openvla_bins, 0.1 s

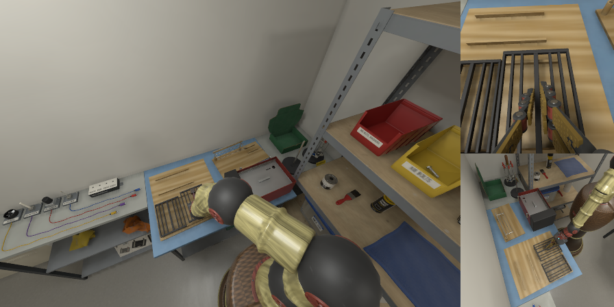R -209 292 1035, -25 13 96, 90 -32 28, 10. Base. Camera 1049, 0 -65 -76

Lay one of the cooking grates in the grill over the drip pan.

133 115 115 128 128 128 0 128 128 128
